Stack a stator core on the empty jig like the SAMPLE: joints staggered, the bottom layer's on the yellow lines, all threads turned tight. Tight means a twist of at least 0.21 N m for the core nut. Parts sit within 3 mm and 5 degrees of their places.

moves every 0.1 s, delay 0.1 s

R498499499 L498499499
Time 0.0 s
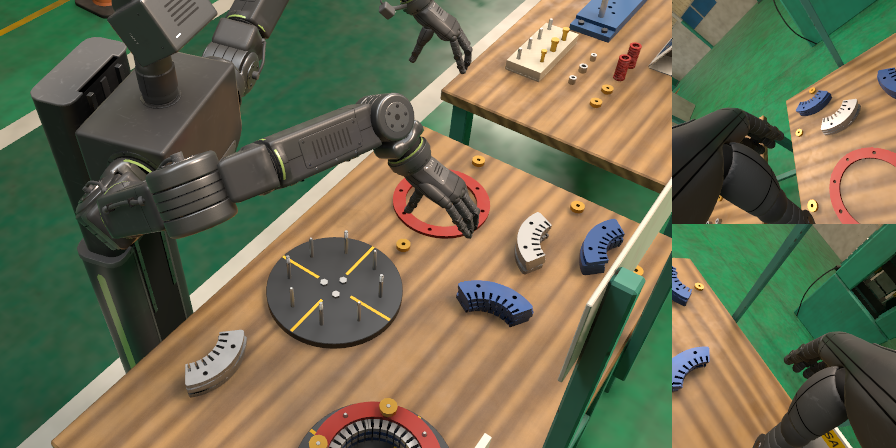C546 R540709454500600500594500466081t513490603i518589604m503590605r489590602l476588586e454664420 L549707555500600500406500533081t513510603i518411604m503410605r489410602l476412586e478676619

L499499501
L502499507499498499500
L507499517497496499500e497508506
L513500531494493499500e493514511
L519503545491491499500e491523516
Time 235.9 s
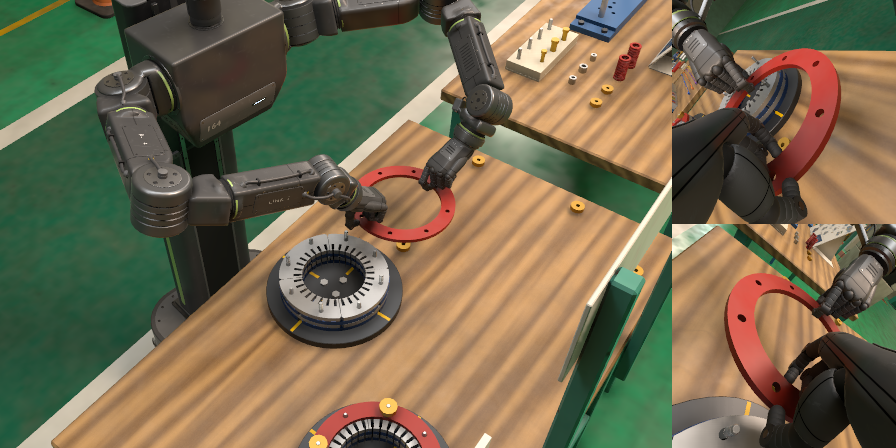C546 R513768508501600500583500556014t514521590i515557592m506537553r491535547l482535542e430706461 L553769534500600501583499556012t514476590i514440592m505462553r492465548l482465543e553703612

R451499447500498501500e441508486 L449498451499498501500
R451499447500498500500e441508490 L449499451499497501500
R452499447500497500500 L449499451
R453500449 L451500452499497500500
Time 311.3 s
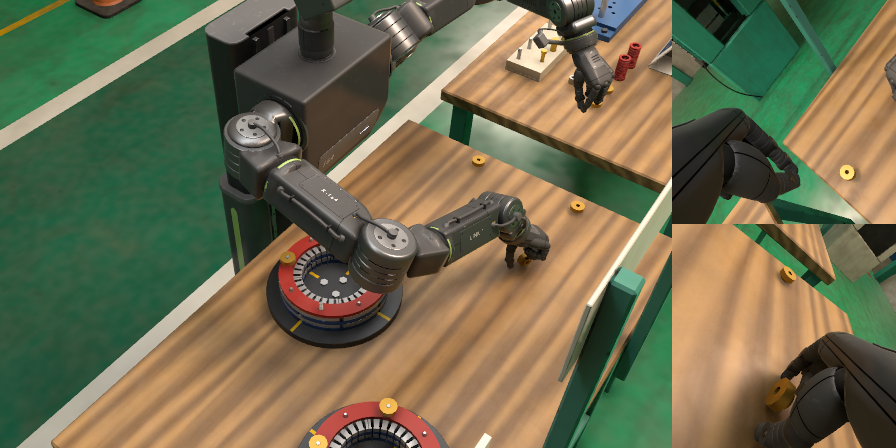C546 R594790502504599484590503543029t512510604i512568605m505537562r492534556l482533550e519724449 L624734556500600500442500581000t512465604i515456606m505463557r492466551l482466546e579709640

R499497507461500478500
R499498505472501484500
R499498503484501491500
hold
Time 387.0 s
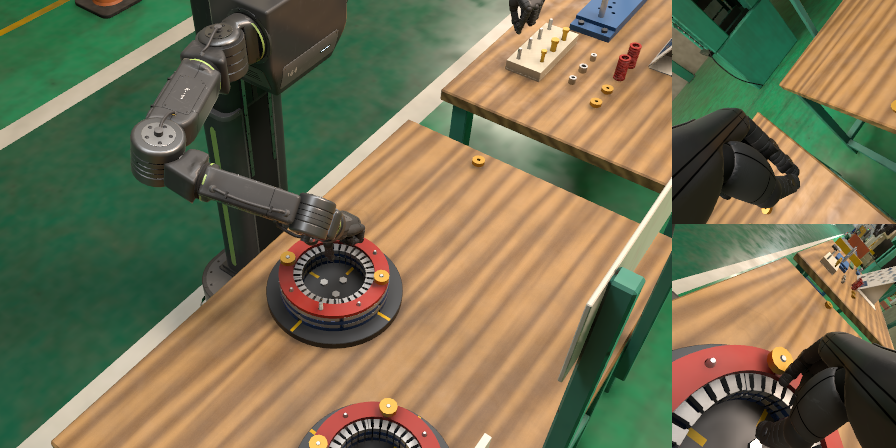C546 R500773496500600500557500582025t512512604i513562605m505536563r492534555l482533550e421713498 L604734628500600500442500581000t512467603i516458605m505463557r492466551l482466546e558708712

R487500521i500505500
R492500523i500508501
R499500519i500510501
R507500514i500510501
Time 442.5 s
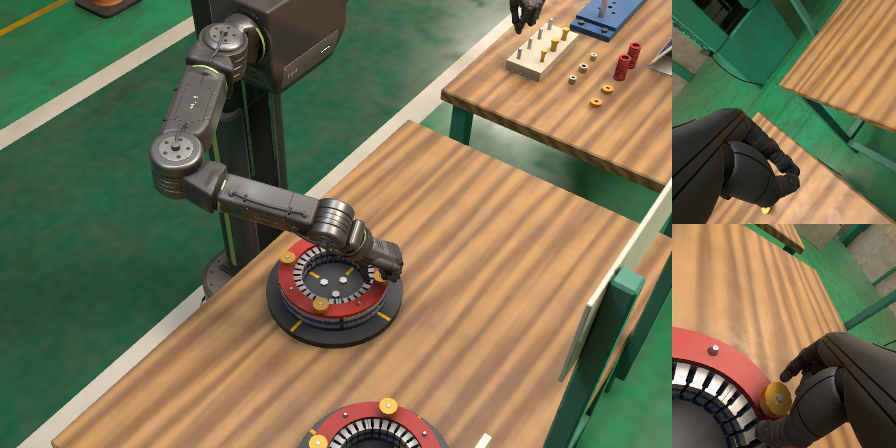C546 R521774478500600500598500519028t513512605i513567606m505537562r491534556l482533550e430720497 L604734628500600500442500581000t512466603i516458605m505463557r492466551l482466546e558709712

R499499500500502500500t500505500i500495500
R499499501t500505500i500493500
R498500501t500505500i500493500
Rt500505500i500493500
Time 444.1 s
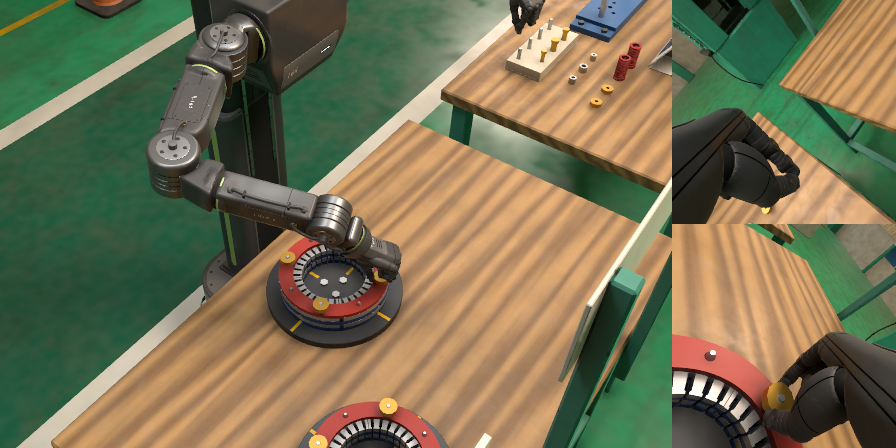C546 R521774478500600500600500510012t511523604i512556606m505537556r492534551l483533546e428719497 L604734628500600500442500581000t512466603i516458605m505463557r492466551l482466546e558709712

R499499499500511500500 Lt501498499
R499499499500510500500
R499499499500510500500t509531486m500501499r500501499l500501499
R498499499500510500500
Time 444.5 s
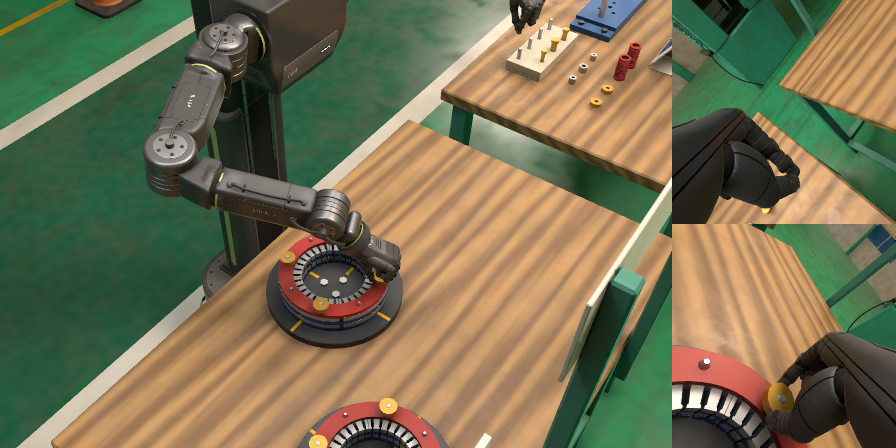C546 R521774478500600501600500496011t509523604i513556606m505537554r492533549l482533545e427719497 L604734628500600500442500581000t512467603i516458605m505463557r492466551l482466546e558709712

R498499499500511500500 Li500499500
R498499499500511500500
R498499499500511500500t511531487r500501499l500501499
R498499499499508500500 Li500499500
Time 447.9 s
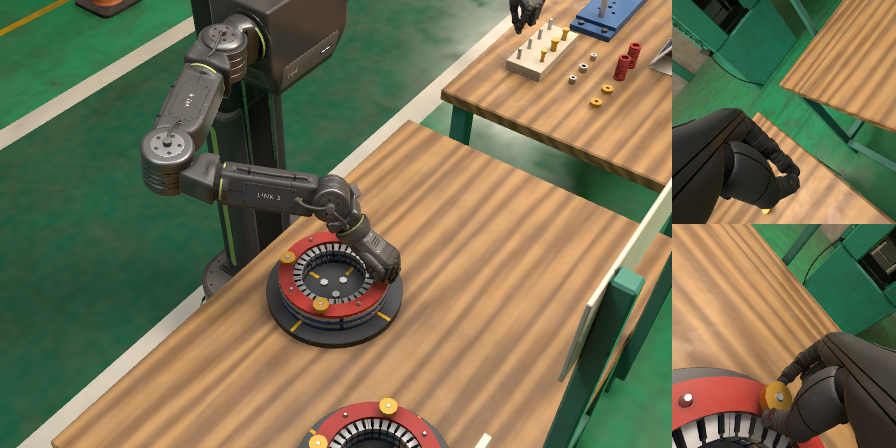C546 R521774478501600500590500456013t512522605i514557606m505538553r491536547l482535543e426718497 L604734628500600500442500581000t512467603i516459605m505463557r492466551l482466546e558709712

Rt501498499i500501499
Rt501498499i500502499
Rt501494500i500505499m500499502r500500501l500500501
Rt500491500i499510499m500499505r500499503l500499503
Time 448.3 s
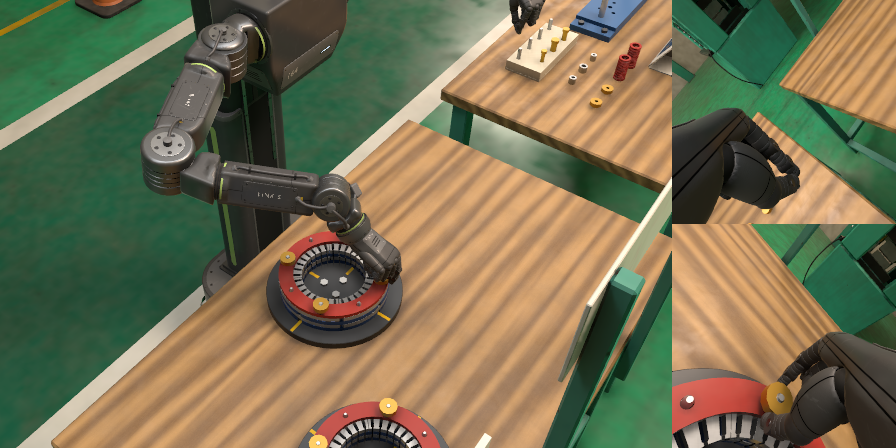C546 R521774478500600500589500455018t512519604i513560606m505538553r491536547l482535543e426718497 L604734628500600500442500581000t512467603i516459605m505463557r492466551l482466546e558709712

Rt500487501i499513500
Rt500489500i500510500m500500505r500499505l501499504
Rm500500504l500500503
Rm500500504r500500503
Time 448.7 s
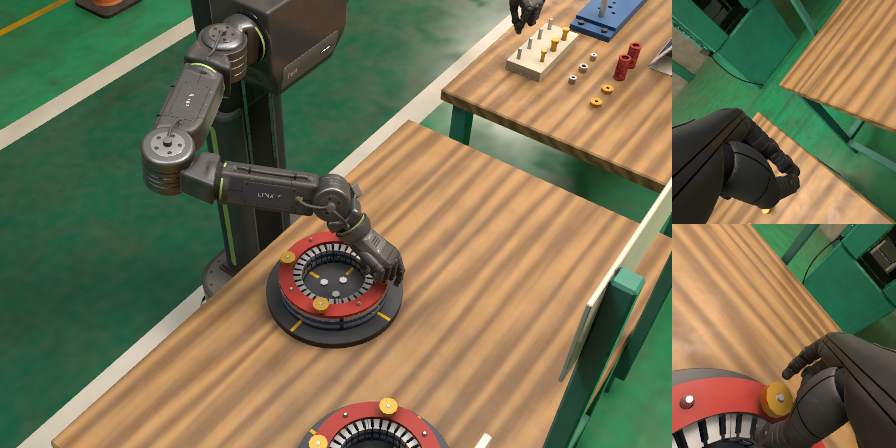C546 R521774478500600500589500455036t512506605i512573605m505537558r491535551l482534546e426718497 L604734628500600500442500581000t512467603i516459605m505463557r492466551l482466546e558709712

Rt500499500r500500502l500500501
Rl501500501
R499498500r500500501
R498493500r500500501
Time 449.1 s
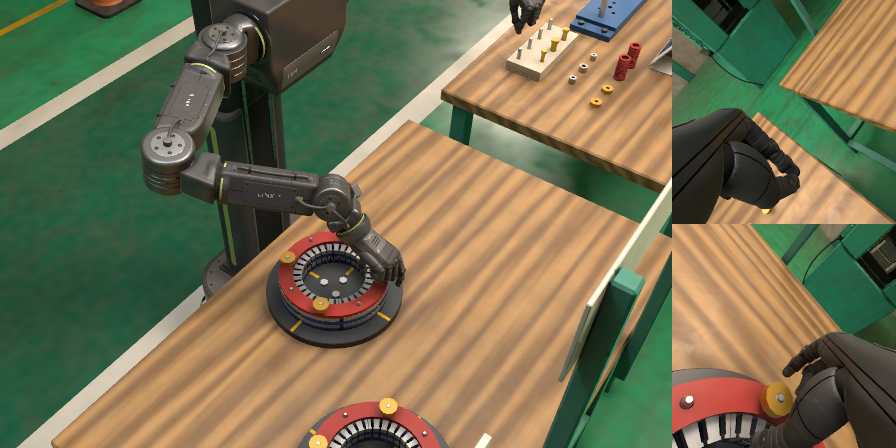C546 R521774478500600500589500455040t512503604i513574605m505537562r491535554l482534548e426718497 L604734628500600500442500581000t512467603i516459605m505463557r492466551l482466546e558709712

R496485501l500499501 Li500499500
R488472504500499500500r500499501
R478461507
R462452511500498500500
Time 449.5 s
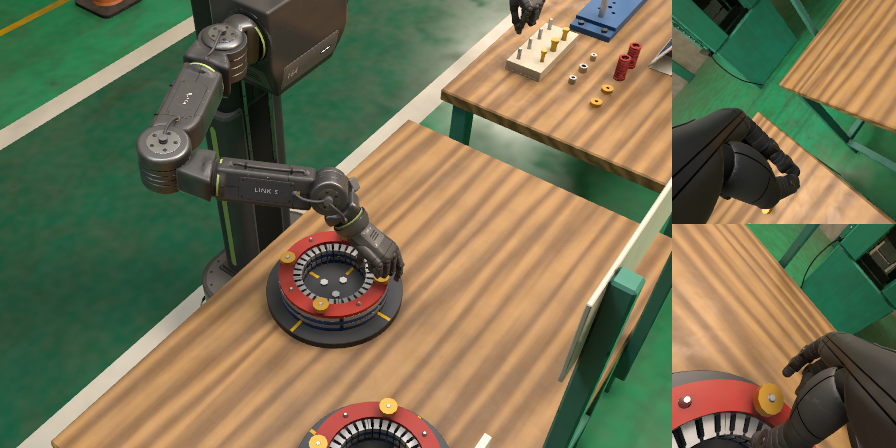C546 R519768478500600500590500455040t512503604i513574605m505537562r491534555l482533550e424717497 L604734628500600500442500581000t512467603i516459605m505463557r492466551l482466546e558709712

R450448514500497500500
R444447515500496501500
R448450515
R460460511501497501500
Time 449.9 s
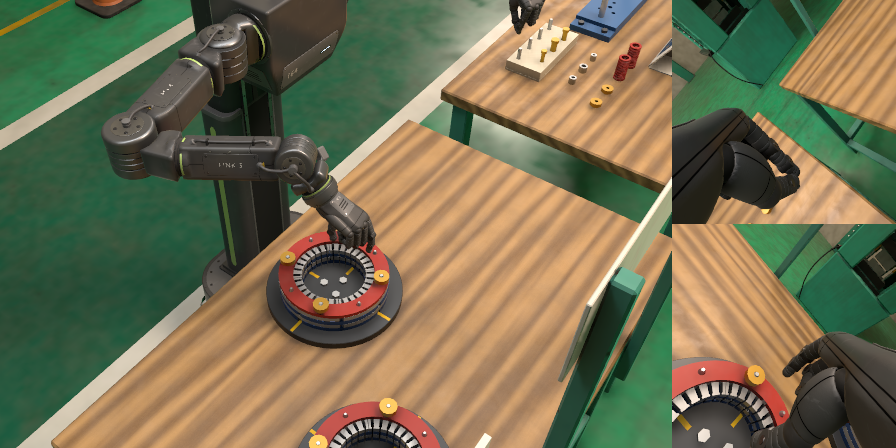C546 R504752482501600499591499458040t512503604i513574605m505537562r491534555l482533550e410713502 L604734628500600500442500581000t512467603i516459605m505463557r492466551l482466546e558709712

R474471508
R486483504
hold
R497497501
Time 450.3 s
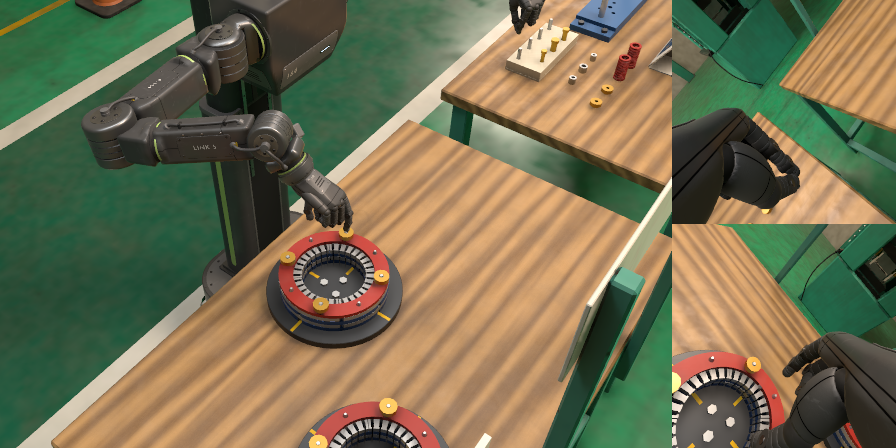C546 R496743485500600500592500460040t512503604i513574605m505537562r491534555l482533550e402711507 L604734628500600500442500581000t512467603i516459605m505463557r492466551l482466546e559709712

hold
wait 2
Lt500501500i499495501
Lt500514502i498483503m500500502r500500502l500500501
Lt500527501i498470502m500500504r500501504l500501503
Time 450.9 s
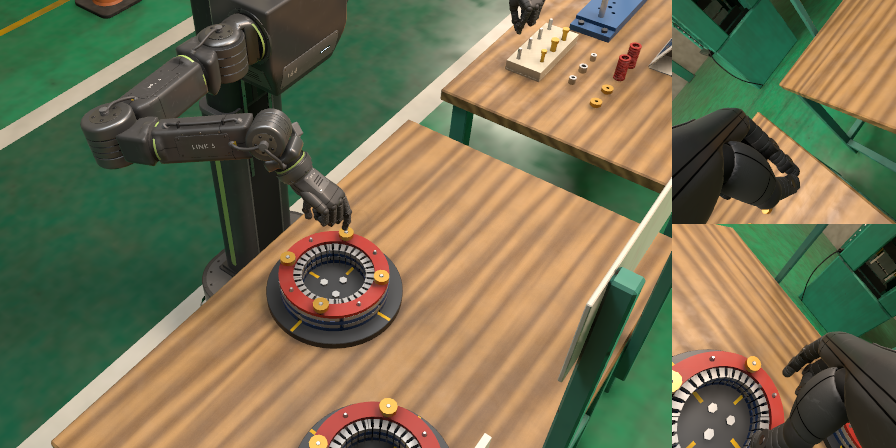C546 R496743485500600500592500460040t512503604i513574605m505537562r491534555l482533550e401711507 L604734628500600500442500581000t511468603i516457605m505463557r492466551l482466546e559709712

Lt500527500i498471500m500500505
Lt500517499i498479498r500500502l500501502
Lt501506500i499488498r500500501l500500502
Li499493498
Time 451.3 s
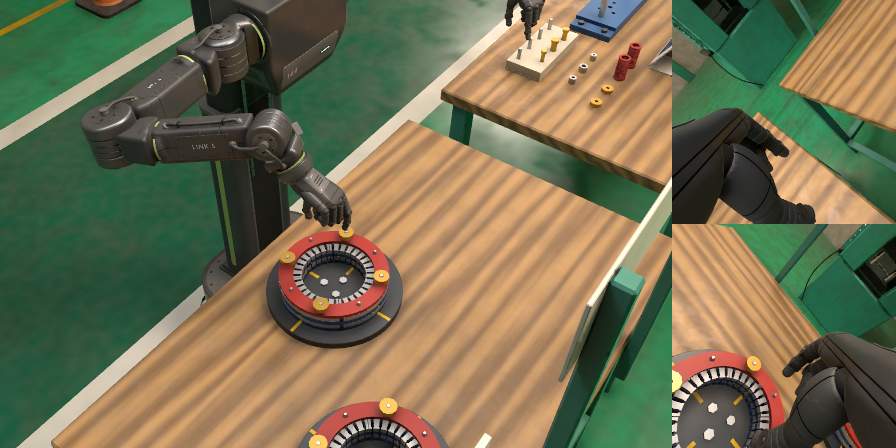C546 R496743485500600500592500460040t512503604i513574605m505537562r491534555l482533550e401711507 L604734628500600500442500581036t512495604i513429608m505463562r492466555l482467549e559709712

Li500496498
Lt500499500i500497498
hold
Lt500499500i500499498
Li500501499
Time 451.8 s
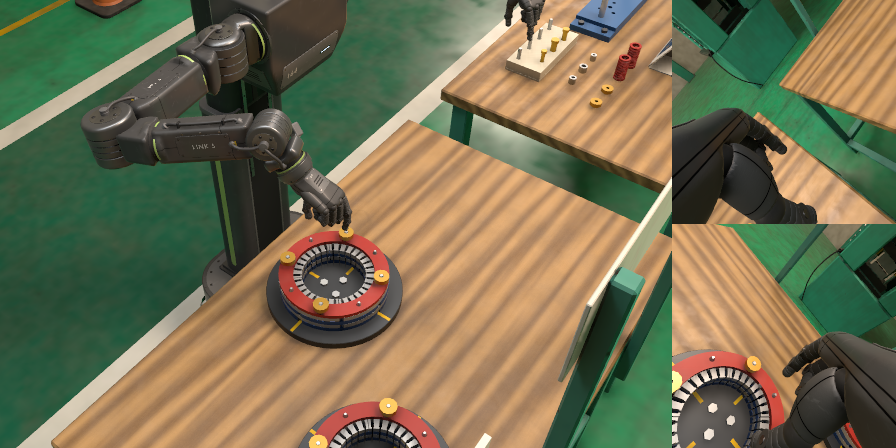C546 R496743485500600500592500460040t512503604i513574605m505537562r491534555l482533550e401711507 L604734628500600500442500581038t512495605i513426607m505463563r492466555l482467550e559709712

Lt500499500i500502499
Lt500499500
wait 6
L500500502
hold
hold
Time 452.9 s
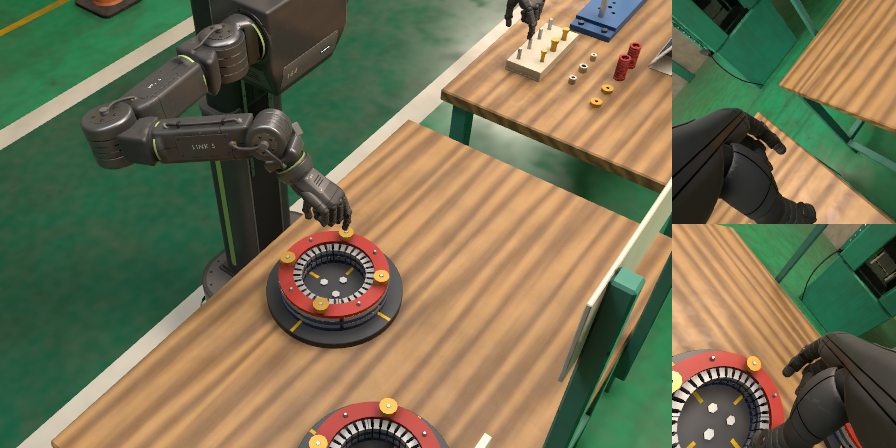C546 R496743485500600500592500460040t512503604i513574605m505537562r491534555l482533550e401711507 L604734628500600500442500581036t513494605i513428605m505463563r492466555l482467550e558709712

hold
hold
hold
hold
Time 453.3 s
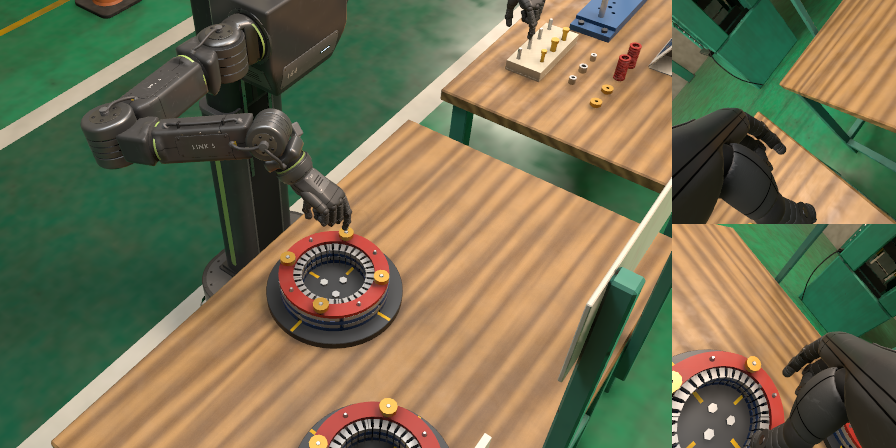C546 R496743485500600500592500460040t512503604i513574605m505537562r491534555l482533550e401711507 L604734628500600500442500581036t513494605i513428605m505463563r492466555l482467550e558709712

hold
hold
hold
hold
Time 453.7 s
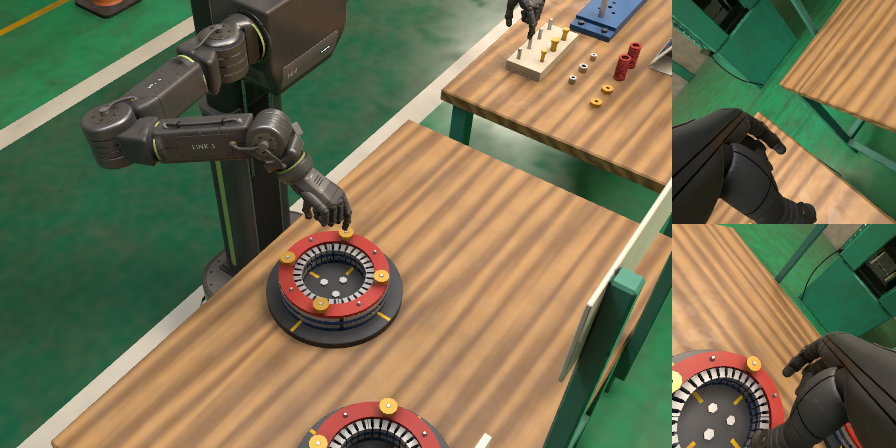C546 R496743485500600500592500460040t512503604i513574605m505537562r491534555l482533550e401711507 L604734628500600500442500581036t513494605i513428605m505463563r492466555l482467550e558709712

done
